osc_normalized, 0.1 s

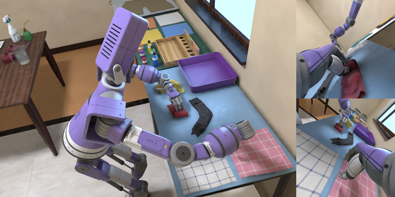R 585 -109 854, 0 0 -100, -17 99 0, 48, tips 15 15 124, 21 78 126, 4 79 125, -12 79 122. L 376 221 794, 23 -57 -79, -25 75 -61, 4, tips 15 -40 123, 21 -59 125, 4 -59 125, -12 -54 122. Base. Camera 302 -881 1876, -6 75 -66, 99 -3 -13

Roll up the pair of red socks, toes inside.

[0.000, 0.000, 0.000, 0.000, 0.000, 0.000, -0.01, 0.000, 0.000, 0.000, 0.000, 0.000, 0.000, 0.000, 0.000, 0.000, 0.000, 0.000, 0.000, -0.005, 0.002, 0.005, 0.045, 0.012, 0.001, 1.00, 0.000, 0.000, 0.000, 0.000, 0.000, 0.000, 0.000, 0.000, 0.000, 0.000, 0.000, 0.000, 0.000, 0.000, 0.000]
